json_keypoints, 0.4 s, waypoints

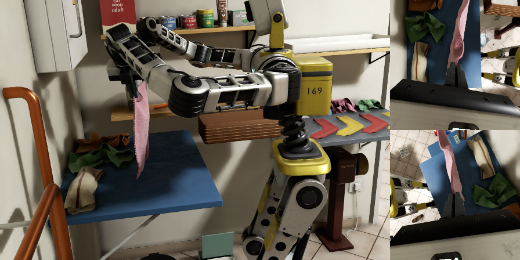R 489 -104 320, 0 50 -87, 100 -1 -1, 3. L 490 106 321, 0 -50 -87, -100 0 0, 3. Base. Camera 221 1291 588, 7 -95 -31, -100 -6 -5
{"right": {"points": [489.0, -164.2, 424.4, 477.2, -104.2, 320.5, 500.4, -104.3, 320.3]}, "left": {"points": [490.4, 166.4, 424.4, 478.7, 106.2, 320.7, 501.3, 106.3, 320.6]}, "base": [0.0, 0.0, 0.000]}

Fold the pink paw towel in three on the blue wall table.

{"right": {"points": [488.9, -164.0, 424.5, 478.8, -104.0, 320.6, 498.8, -104.1, 320.6]}, "left": {"points": [490.4, 166.7, 424.4, 480.1, 106.4, 320.6, 500.1, 106.5, 320.5]}, "base": [15.9, 0.6, 0.172]}
